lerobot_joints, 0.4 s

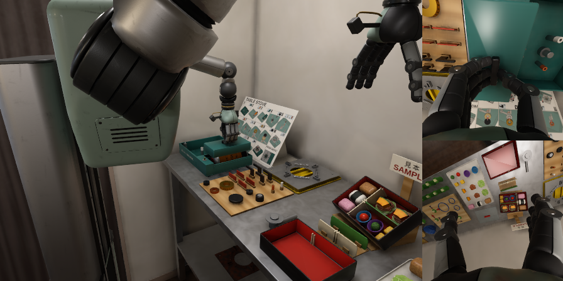R joints 140 13 -127 88 -71 49 67, 550 -103 1334, 0 0 -100, 0 100 0, 126, tips 0 -75 145, 23 74 147, 0 74 147, -23 74 147. L joints 97 85 -115 91 -71 0 23, 402 587 994, 0 0 -100, -29 96 0, 7, tips 0 16 144, 23 -9 146, 0 -9 146, -23 -9 147. Torso joints 888. Base. Camera 99 -581 1432, 18 92 -34, 98 -20 -3
{"right_j1.pos": 140.1, "right_j2.pos": 13.2, "right_j3.pos": -126.6, "right_j4.pos": 87.7, "right_j5.pos": -71.2, "right_j6.pos": 49.1, "right_j7.pos": 66.6, "right_grip.pos": 100, "right_thumb_x.pos": 0.0, "right_thumb_y.pos": -75.3, "right_thumb_z.pos": 145.1, "right_index_x.pos": 23.0, "right_index_y.pos": 73.6, "right_index_z.pos": 146.7, "right_middle_x.pos": 0.0, "right_middle_y.pos": 73.6, "right_middle_z.pos": 146.7, "right_ring_x.pos": -23.0, "right_ring_y.pos": 73.6, "right_ring_z.pos": 146.7, "left_j1.pos": 96.9, "left_j2.pos": 84.5, "left_j3.pos": -115.5, "left_j4.pos": 90.6, "left_j5.pos": -71.4, "left_j6.pos": 0.1, "left_j7.pos": 23.1, "left_grip.pos": 6, "left_thumb_x.pos": 0.0, "left_thumb_y.pos": 16.3, "left_thumb_z.pos": 144.1, "left_index_x.pos": 23.0, "left_index_y.pos": -9.0, "left_index_z.pos": 146.2, "left_middle_x.pos": 0.0, "left_middle_y.pos": -8.8, "left_middle_z.pos": 146.2, "left_ring_x.pos": -23.0, "left_ring_y.pos": -8.6, "left_ring_z.pos": 146.8, "t1.pos": 887.7, "forward.pos": 0.0, "left.pos": 0.0, "turn_left.pos": 0.0}

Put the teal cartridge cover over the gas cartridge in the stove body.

{"right_j1.pos": 140.2, "right_j2.pos": 13.3, "right_j3.pos": -126.5, "right_j4.pos": 87.9, "right_j5.pos": -71.2, "right_j6.pos": 49.0, "right_j7.pos": 66.7, "right_grip.pos": 100, "right_thumb_x.pos": 0.0, "right_thumb_y.pos": -75.3, "right_thumb_z.pos": 145.1, "right_index_x.pos": 23.0, "right_index_y.pos": 73.6, "right_index_z.pos": 146.8, "right_middle_x.pos": 0.0, "right_middle_y.pos": 73.6, "right_middle_z.pos": 146.8, "right_ring_x.pos": -23.0, "right_ring_y.pos": 73.6, "right_ring_z.pos": 146.8, "left_j1.pos": 95.3, "left_j2.pos": 84.0, "left_j3.pos": -116.0, "left_j4.pos": 90.3, "left_j5.pos": -69.4, "left_j6.pos": 0.0, "left_j7.pos": 23.2, "left_grip.pos": 0, "left_thumb_x.pos": 0.0, "left_thumb_y.pos": -15.7, "left_thumb_z.pos": 126.1, "left_index_x.pos": 23.0, "left_index_y.pos": 8.4, "left_index_z.pos": 137.3, "left_middle_x.pos": 0.0, "left_middle_y.pos": 9.7, "left_middle_z.pos": 137.3, "left_ring_x.pos": -23.0, "left_ring_y.pos": 12.4, "left_ring_z.pos": 135.8, "t1.pos": 887.8, "forward.pos": 0.0, "left.pos": 0.0, "turn_left.pos": 0.0}
